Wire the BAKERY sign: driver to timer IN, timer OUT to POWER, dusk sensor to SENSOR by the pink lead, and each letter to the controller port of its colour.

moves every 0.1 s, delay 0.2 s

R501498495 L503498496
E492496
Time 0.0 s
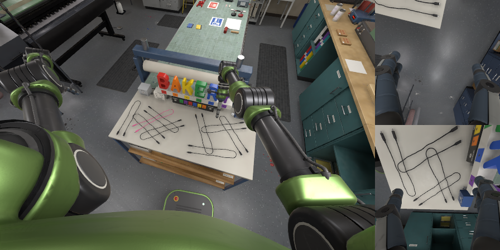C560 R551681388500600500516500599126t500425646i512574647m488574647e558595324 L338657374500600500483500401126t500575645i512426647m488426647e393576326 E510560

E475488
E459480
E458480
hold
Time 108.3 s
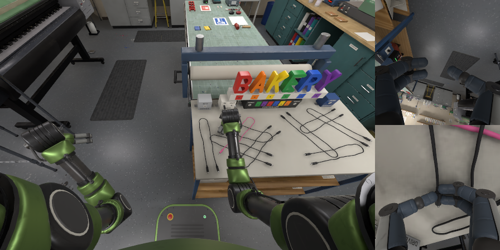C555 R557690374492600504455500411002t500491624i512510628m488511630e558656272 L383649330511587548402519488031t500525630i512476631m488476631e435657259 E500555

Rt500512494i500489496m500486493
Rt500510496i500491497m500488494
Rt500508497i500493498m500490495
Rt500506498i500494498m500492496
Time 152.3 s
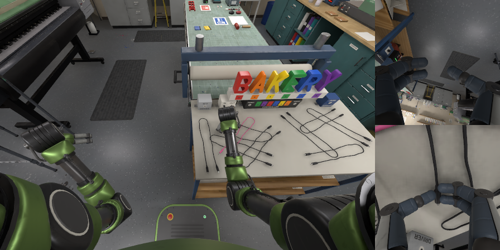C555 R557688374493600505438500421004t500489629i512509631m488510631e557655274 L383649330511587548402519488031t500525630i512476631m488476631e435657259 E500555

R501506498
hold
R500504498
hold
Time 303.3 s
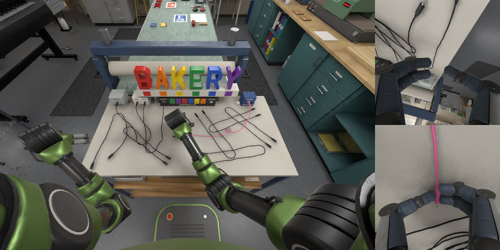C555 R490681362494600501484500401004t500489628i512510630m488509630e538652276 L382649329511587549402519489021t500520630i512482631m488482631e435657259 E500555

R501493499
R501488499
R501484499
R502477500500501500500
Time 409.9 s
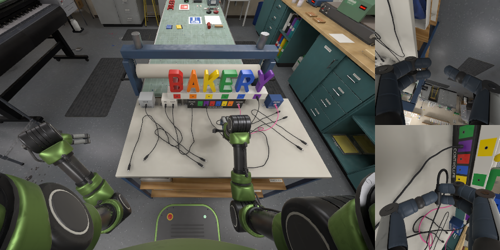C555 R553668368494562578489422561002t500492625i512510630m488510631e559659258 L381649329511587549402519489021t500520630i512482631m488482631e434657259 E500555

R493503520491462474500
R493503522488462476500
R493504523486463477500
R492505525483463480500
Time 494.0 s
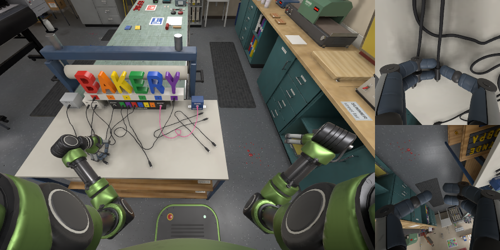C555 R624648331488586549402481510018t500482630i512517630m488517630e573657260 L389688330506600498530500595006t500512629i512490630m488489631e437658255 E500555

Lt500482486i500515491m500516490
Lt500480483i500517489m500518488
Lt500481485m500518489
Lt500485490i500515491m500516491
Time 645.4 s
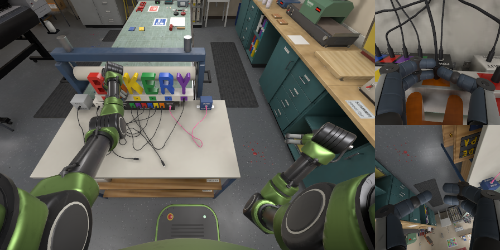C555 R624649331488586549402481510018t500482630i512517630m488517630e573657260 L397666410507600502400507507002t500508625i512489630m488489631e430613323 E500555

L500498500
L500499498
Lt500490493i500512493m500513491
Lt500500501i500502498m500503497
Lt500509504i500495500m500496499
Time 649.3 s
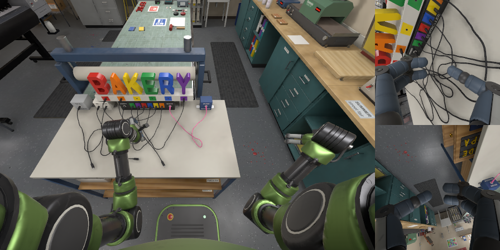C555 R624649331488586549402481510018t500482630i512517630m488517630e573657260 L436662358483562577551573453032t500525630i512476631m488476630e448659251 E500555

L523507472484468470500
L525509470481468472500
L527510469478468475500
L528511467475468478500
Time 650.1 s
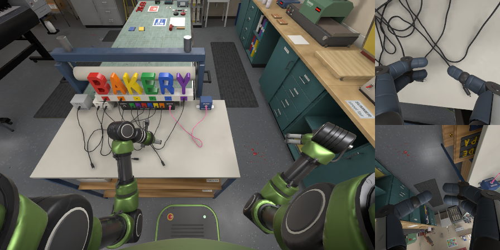C555 R624649331488586549402481510018t500482630i512517630m488517630e573657260 L452669339486593533598517495032t500525630i512476631m488476630e448660249 E500555

L533524461481462485500
L531528462484462486500
L525530469488469489500
L518529477492479493500
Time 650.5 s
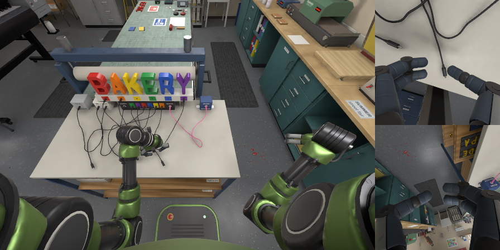C555 R624649331488586549402481510018t500482630i512517630m488517630e573657260 L463676326495600504595504532032t500525630i512476631m488476630e448660244 E500555

L510521487496489496500
hold
L501505497500498499500
hold
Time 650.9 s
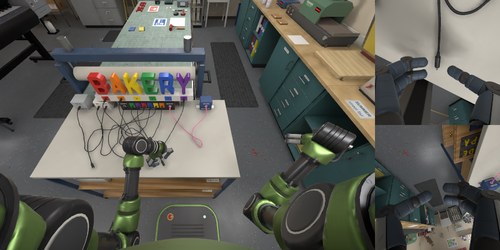C555 R624649332488586549402481510018t500482630i512517630m488517630e573657260 L469684319503600494585501553032t500525630i512476631m488476630e448659233 E500555

hold
hold
L499509499t500495500i500504500m500504500
L499518500i500505500m500505500
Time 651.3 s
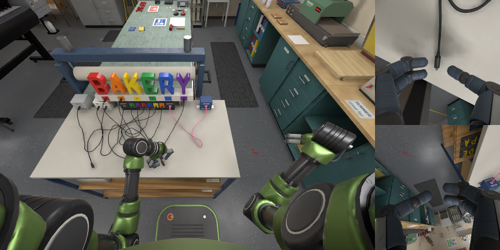C555 R624649332488586549402481510018t500482630i512517630m488517630e573657260 L469685319503600495584500554032t500525630i512476631m488476630e448659232 E500555

L499522500t500495500i500505500
L499519499t500498499i500501500m500501500
L499514498t500495497i500504498m500503499
L499511498t500499500i500501500m500502500
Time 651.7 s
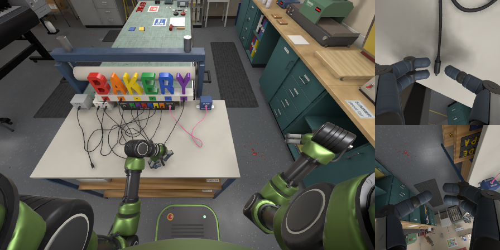C555 R624649332488586549402481510018t500482630i512517630m488517630e573657260 L469690319503600495584500554022t500520630i512481631m488480630e448659230 E500555

L500508498
L500506498
L499506498500501500500t500502502
Lt500503502
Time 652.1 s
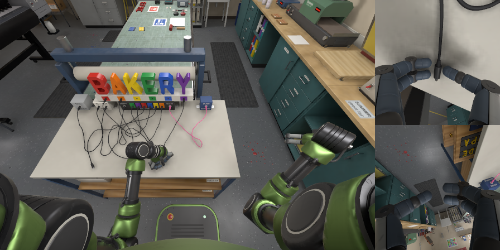C555 R624649332488586549402481510018t500482630i512517630m488517630e573657261 L469693319503600495584500554018t500517628i512482630m488482630e448658229 E500555

hold
Lt500504503
Li500499502
Lt500505504
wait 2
Lt500498502i500504501m500505500
Lt500497502
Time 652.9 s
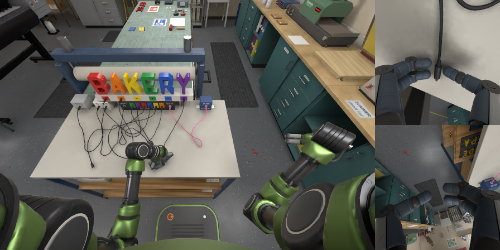C555 R624649332488586549402481510018t500482630i512517630m488517630e572657261 L469693319504600496585499553018t500517628i512483630m488482630e448658229 E500555

Li500504501
Lt500497501i500504500m500505500
Lt500497502i500504501m500505500
Lt500497502i500504501m500505500
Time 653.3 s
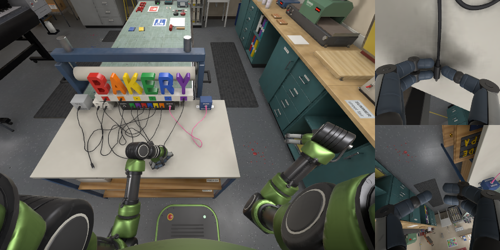C555 R624649332488586549402481510018t500482630i512517630m488517630e572657261 L469693319504600496585499553010t500514628i512487630m488487630e447658229 E500555

Lt500502502i500499501m500501500
Lt500500499i500500499m500502499
Lt500497498i500502498m500503497
Lt500495498i500503499m500504497
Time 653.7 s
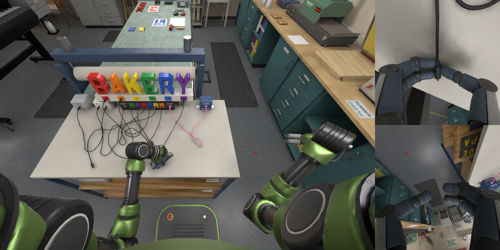C555 R624649332488586549402481510018t500482630i512517630m488517630e572657261 L469693319504600496585499553007t500513628i512489630m488489631e447658229 E500555

Lt500496499m500504498
hold
hold
hold
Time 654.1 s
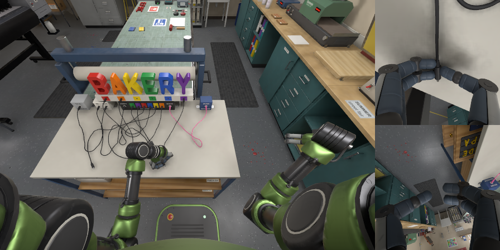C555 R624649332488586549402481510018t500482630i512517630m488517630e572657261 L469693319503600496585499553006t500512626i512489628m488490630e448658229 E500555

L499502499t500498500i500502500m500503499
L499500499i500501500
L499497499t500499501i500501501
L499495500m500502499
Li500501500
L500496500t500498499
Li500502499
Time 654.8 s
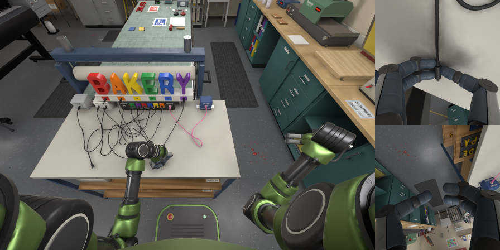C555 R624649332488587549402481510018t500482630i512517630m488517630e573657260 L469692319503600495585500553007t500513628i512489630m488489630e448658229 E500555

Lm500502499
hold
hold
Lt500493496i500505497m500506497
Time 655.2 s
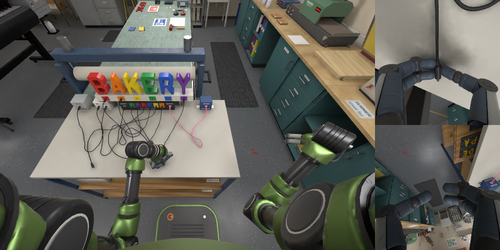C555 R624649332488586549402481510018t500482630i512517630m488517630e573657260 L469691319503600495585500553006t500513628i512489630m488489630e448659230 E500555

Lt500486491i500511494m500512494
Lt500480485i500516490m500517490
hold
Lm500517489
Lt500484488i500516490m500518488
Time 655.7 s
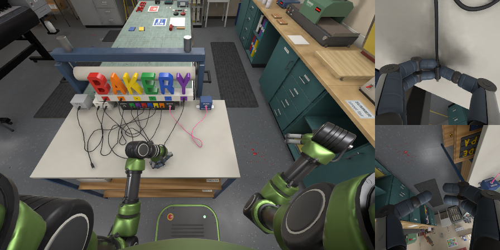C555 R624649332488586549402481510018t500482630i512517630m488517630e573657260 L469691319503600495585500553003t500510626i512490629m488490630e448659230 E500555

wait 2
L499496499
L499492499
L499486499
L500480500
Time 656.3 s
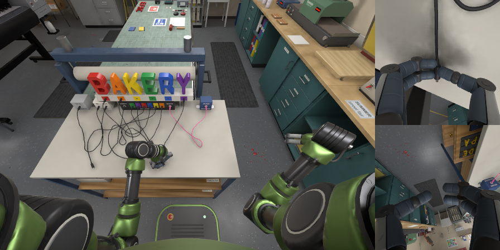C555 R624649332488586549402481510018t500482630i512517630m488517630e573657260 L469691319503600495585500553001t500509625i512490629m488490631e448659230 E500555

L499471503502505502500
L498464508504512504500
L495461516507523507500
L493463523509533510500
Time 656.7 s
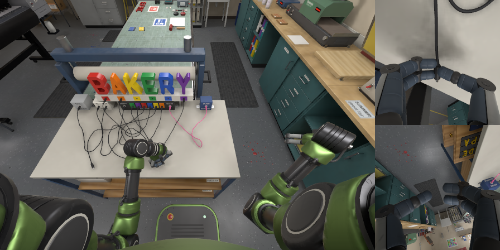C555 R624649332488586549402481510018t500482630i512517630m488517630e573657260 L469686319503600495585500552001t500509625i512490629m488490631e448659232 E500555

L492468529512539511500
L491473531515541512500
L490479532520539511500
L489482532525537510500
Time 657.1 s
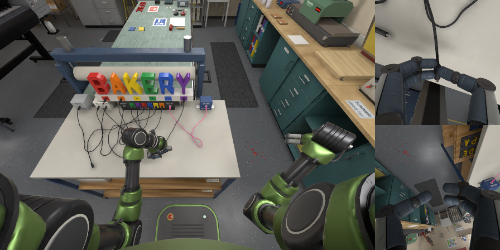C555 R624649332488586549402481510018t500482630i512517630m488517630e573657260 L467674326494600505597505525001t500509625i512490629m488490631e448660243 E500555

L489485532527536510500
L489487532528536512500
L490490531526536515500
L491492530525535518500
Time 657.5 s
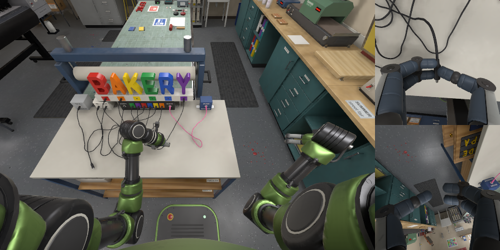C555 R624649331488586549402481510018t500482630i512517630m488517630e573657260 L464668337489594532598516486001t500509625i512491629m488490631e449660249 E500555

L491493528523535522500
L491494526521534524500
L492495525518534527500
L493496524515534529500
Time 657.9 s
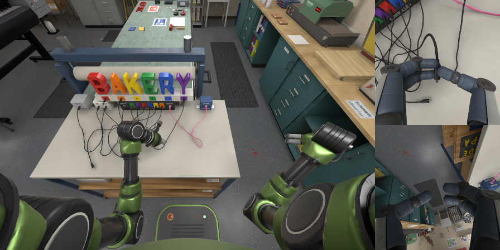C555 R624649331488586549402481510018t500482630i512517630m488517630e573657260 L461665348492579560581540458001t500509625i512491629m488490631e449660248 E500555

L493496523513534530500
L493497522511534532500
L493497522509534532500
L493497521507533533500
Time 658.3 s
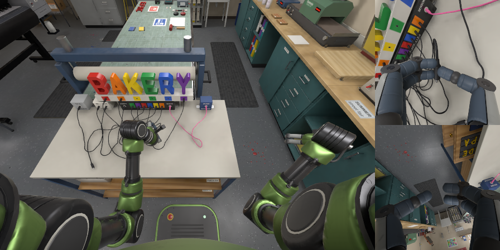C555 R624649332488586549402481510018t500482630i512517630m488517630e573657260 L458663356495565576546569444001t500509625i512491629m488490631e449660250 E500555

L493497521504533534500
L493497522501533534500
L493497523497533534500
L493497524494532533500
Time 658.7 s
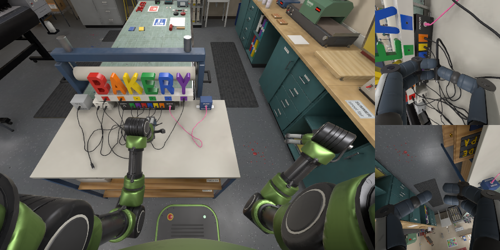C555 R624649331488586549402481510018t500482630i512517630m488517630e573657260 L456662363503558582497582442001t500509625i512491629m488490631e449659254 E500555

L493497525491532532500
L493497526488532531500
L492497528484533530500
L492497531481533528500
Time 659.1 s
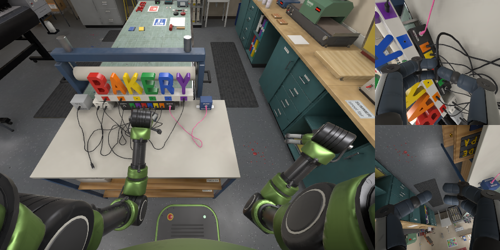C555 R624649331488586549402481510018t500482630i512517630m488517630e573657260 L454662371509564576449569448001t500509625i512491629m488490631e450658263 E500555

L491497534477532525500
L491498537473531522500
L490499539469529518500
L490501541466528514500
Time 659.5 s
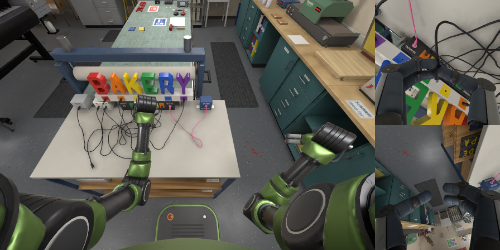C555 R624649331488586549402481510018t500482630i512517630m488517630e573657260 L452662381511580559416539463001t500509625i512491629m488490631e452653280 E500555

L490502542465527510500
L491504542467525507500
L492507536475522505500
L495508529485518503500
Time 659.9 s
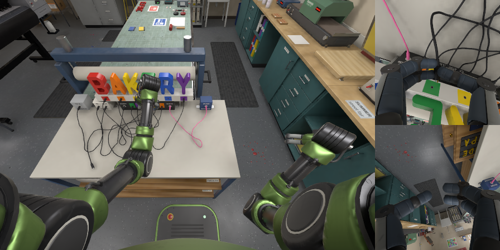C555 R624649331488586549402481510018t500482630i512517630m488517630e573657260 L449663393509597523402513483001t500509625i512491629m488490631e454638303 E500555

L497507517493512502500
hold
L499502502
hold
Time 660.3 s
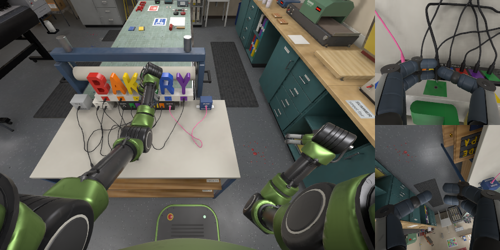C556 R624649331488587549402481510018t500482630i512517630m488517630e572657259 L447665403507600498400507502001t500509625i512491629m488490631e454623318 E500555

hold
hold
hold
hold
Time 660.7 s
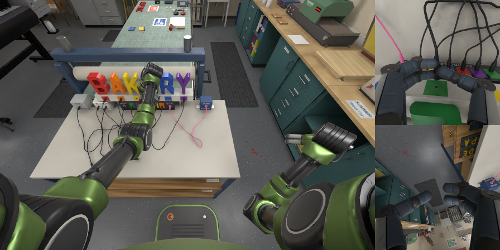C555 R624649331488586549402481510018t500482630i512517630m488517630e573657260 L447666404506600498400506504001t500509625i512491629m488490631e454622319 E500555

L500499501503501500500
L500500503505502499500
L500500506505502499500
L499500507
L499499509
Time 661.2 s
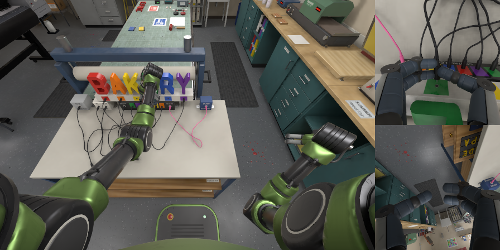C555 R624649331488586549402481510018t500482630i512517630m488517630e573657260 L447666404507600501400507505001t500509625i512491629m488490631e454623318 E500555

L499499509
L499499508
L499498508
L499497508
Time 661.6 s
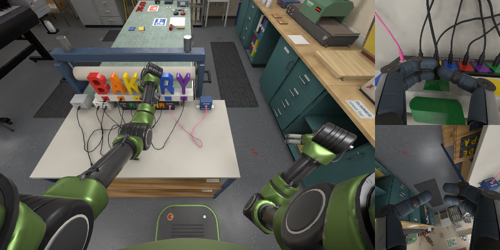C555 R624649331488586549402481510018t500482630i512517630m488517630e573657260 L447666407507600502400507506001t500509625i512491629m488490631e454622319 E500555

L500496508
L500496507
hold
hold
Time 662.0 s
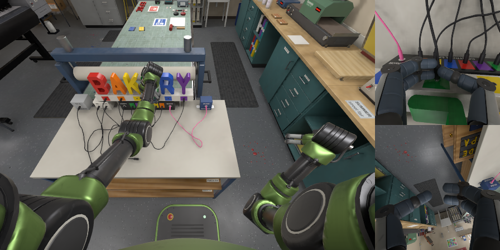C555 R624648331488586549402481510018t500482630i512517630m488517630e573657260 L447666409507600502400507506001t500509625i512491630m488490631e454619322 E500555

hold
L499496508
L499495509
hold
L500496507
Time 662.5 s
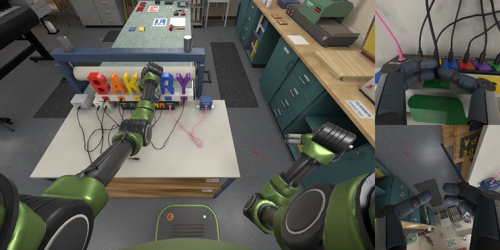C555 R624649332488586549402481510018t500482630i512517630m488517630e573657261 L447666410507600502400507506001t500509625i512491630m488490631e454618322 E500555

L500496506
hold
hold
L500497502
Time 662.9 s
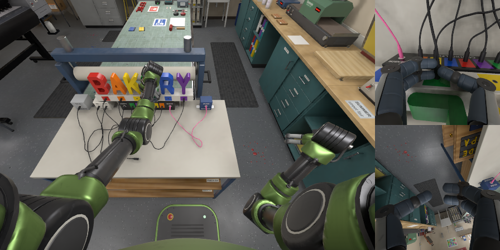C555 R624649332488586549402481510018t500482630i512517630m488517630e573657261 L447666411507600502400507506001t500509625i512491630m488490631e454617323 E500555

L500498498t500487492i500512493m500514492
Lt500495498i500504498m500505498
Lt500501500i500499500m500499500
L500499498t500502500i500498500m500498500
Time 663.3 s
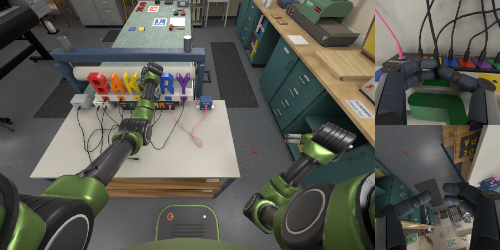C555 R624649332488586549402481510018t500482630i512517630m488517630e573657260 L447666410507600502400507506002t500509626i512491630m488490631e454618322 E500555

Lt500504500i500496500m500497499
Lt500504500i500496500m500497499
hold
hold
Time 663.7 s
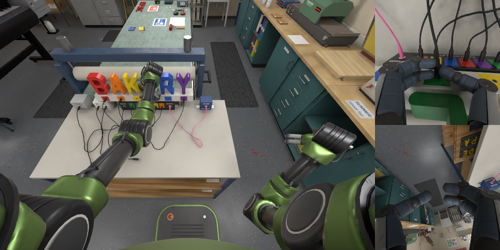C555 R624649331488586549402481510018t500482630i512517630m488517630e573657260 L447666410507600503400507506007t500512626i512488630m488487631e454619321 E500555

Lt500501501i500498500m500498500
Lt500502502i500498500m500498500
Lt500502503
Lt500502502
Lt500502502i500499501
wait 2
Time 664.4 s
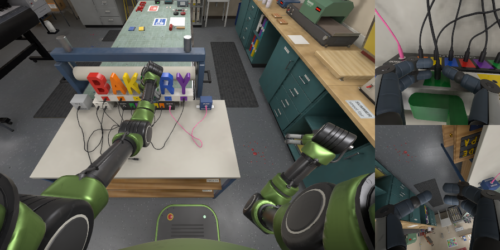C555 R624649331488586549402481510018t500482630i512517630m488517630e573657260 L447666410507600503400507506016t500517629i512484631m488484631e454619321 E500555

L498489494
L498480489501498500500t500504500i500496500m500496500
L496479481504488498500t500508500i500492500m500492500
L496485474508477496500m500493500
L494493468517470494500
L494498464525469494500
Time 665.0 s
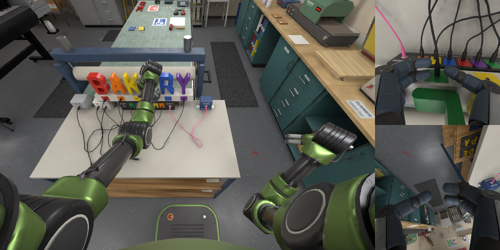C555 R624649331488586549402481510018t500482630i512517630m488517630e573657259 L446662407507600504400507503023t500521629i512481631m488481631e454621319 E500555

L493501462530469493500
L493502461532469491500
L493503462531468488500
L494504464529467484500
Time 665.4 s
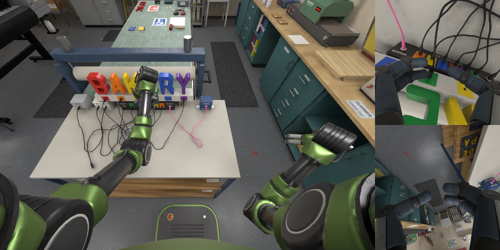C555 R624649331488586549402481510018t500482630i512517630m488517630e573657259 L445660398508595529405516474032t500525629i512476631m488476631e452636305 E500555

L494505467526465481500
L494505469523464479500
L495505471520464477500
L495505472518464475500
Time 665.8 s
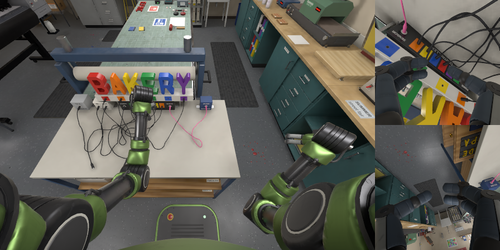C555 R624649331488586549402481510018t500482630i512517630m488517630e573657260 L443661388505579561423542452032t500525629i512476631m488476631e450650285 E500555

L495505473515464473500
L495505474513463472500
L496505475510463472500
L496505476507462471500
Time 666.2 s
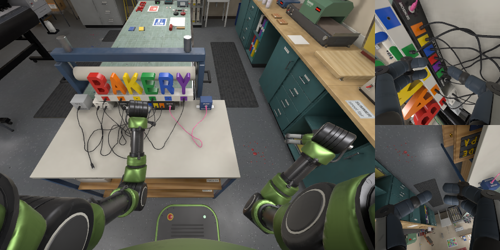C555 R624649331488586549402481510018t500482630i512517630m488517630e573657260 L442663379496564577459569440032t500525629i512476631m488476631e449656271 E500555

L496505477505462471500
L496505477503462471500
L496505477501461472500
L496505477499461473500
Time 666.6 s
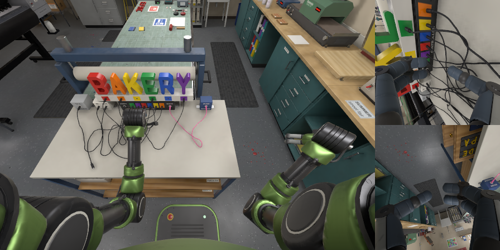C555 R624649331488586549402481510018t500482630i512517630m488517630e573657260 L440664372482560578508580441032t500525629i512476631m488476631e449658263 E500555

L496505476497460473500
L495505476495460474500
L495506475493459476500
L494506475491459477500
